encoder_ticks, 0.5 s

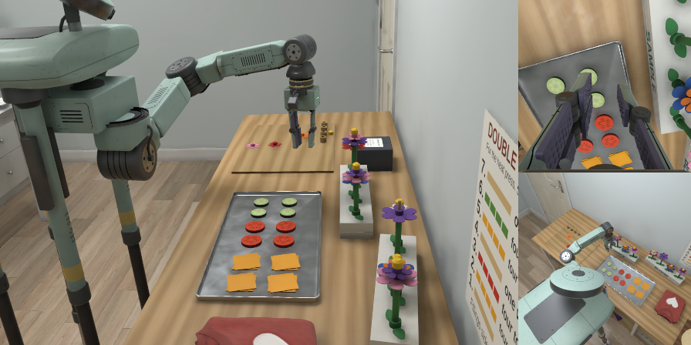R joints -91 106 74 102 71 101 82, 602 281 982, 1 0 -100, 99 -14 1, 27. Torso joints 616. Base. Camera 854 -1039 1479, -26 88 -40, 97 25 -7
1012,3254,2888,3212,2850,3199,2985,27,616,0,0,2048

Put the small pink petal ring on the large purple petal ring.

866,3242,2934,3178,2880,3175,3135,27,616,0,0,2048
